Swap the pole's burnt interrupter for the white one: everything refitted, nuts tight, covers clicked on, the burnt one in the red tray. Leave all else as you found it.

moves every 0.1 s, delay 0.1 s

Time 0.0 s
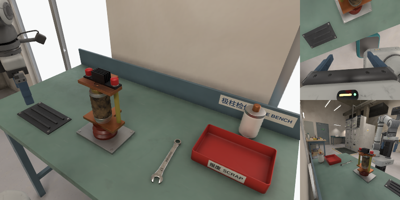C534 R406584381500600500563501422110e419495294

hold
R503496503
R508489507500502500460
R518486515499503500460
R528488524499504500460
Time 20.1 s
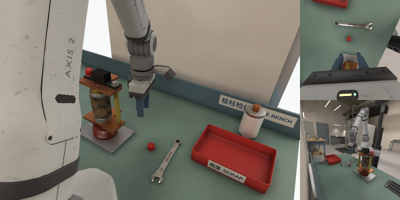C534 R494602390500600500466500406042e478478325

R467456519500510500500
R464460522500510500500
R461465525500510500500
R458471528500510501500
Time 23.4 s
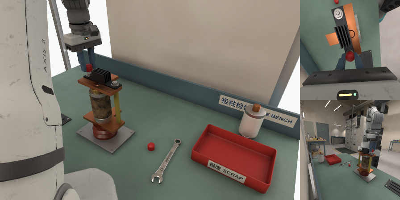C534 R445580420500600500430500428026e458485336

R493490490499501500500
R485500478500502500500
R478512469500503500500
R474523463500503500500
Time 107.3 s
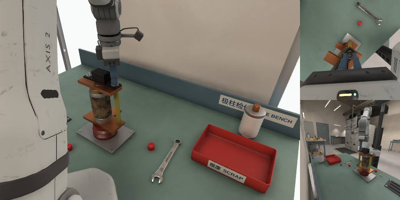C534 R471585403500600500524500403016e468477324

R500499500500442500500
R500499500499442500500
R500499500499442500500
R500499500499442501500
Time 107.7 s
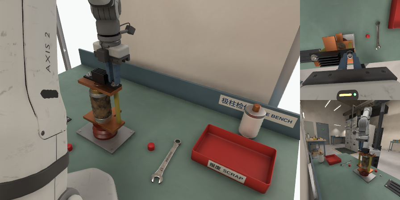C534 R471584403500600500587500450016e468477324

R500499500500442501500
R500499500500442500500
R500499500500442500500
R500499500500442500500
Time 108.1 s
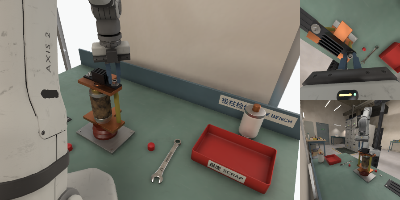C534 R471584403500600500596500528016e468477324

R500499500500442500500
R500499500500442500500
R499499500500442501500
R499499500499442501500
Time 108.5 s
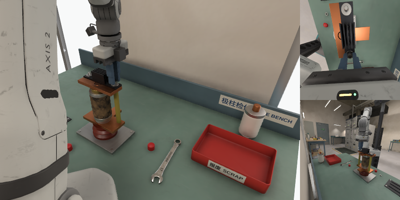C534 R471584403500600500546500589016e468477324

R499499500499442500500
R499499500500442500500
R499499500500442501500
R499499500500442501500
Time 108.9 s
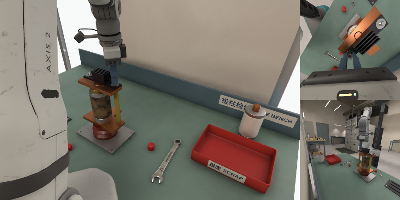C534 R471584403500600500468500595016e468477324

R499499500500442501500
R499499500500454500500
R500499500500475500500
hold
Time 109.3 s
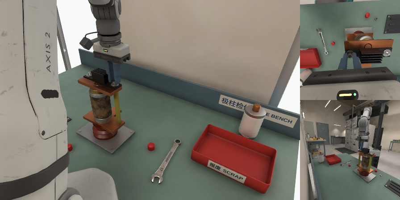C534 R471584403501600500412500547016e468477324

hold
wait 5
R500499500500500500510
R500499500500500500508
hold
